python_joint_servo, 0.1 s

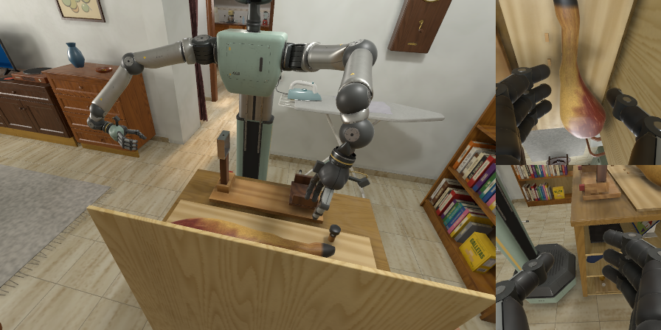R joints 72 69 -136 50 -26 100 95, 352 -512 142, -2 95 -31, 100 2 -1, 55, tips 0 -37 145, 23 36 146, 0 36 147, -23 35 147. L joints 107 35 -126 56 -61 33 -63, 706 352 273, 15 -20 -97, 99 1 16, 62, tips 0 41 145, 23 -39 147, 0 -39 147, -23 -39 147. Torso joints 811. Base. Camera 1208 254 746, -79 -17 -59, -24 97 4
right.servo_j([1.255, 1.209, -2.367, 0.875, -0.455, 1.754, 1.659])
right.gripper.move(0.055)
right.move_thumb(0.000, -0.037, 0.145)
right.move_index(0.023, 0.036, 0.146)
right.move_middle(0.000, 0.036, 0.147)
right.move_ring(-0.023, 0.035, 0.147)
left.servo_j([1.867, 0.617, -2.191, 0.985, -1.066, 0.570, -1.101])
left.gripper.move(0.062)
left.move_thumb(0.000, 0.041, 0.145)
left.move_index(0.023, -0.039, 0.147)
left.move_middle(0.000, -0.039, 0.147)
left.move_ring(-0.023, -0.039, 0.147)
torso.move(0.811)
base.move(0.000, 0.000, 0.000)

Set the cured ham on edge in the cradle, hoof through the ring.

right.servo_j([1.267, 1.214, -2.376, 0.883, -0.453, 1.752, 1.664])
right.gripper.move(0.056)
left.servo_j([1.870, 0.616, -2.192, 0.982, -1.068, 0.574, -1.102])
left.move_thumb(0.000, 0.042, 0.145)
left.move_index(0.023, -0.040, 0.147)
torso.move(0.784)
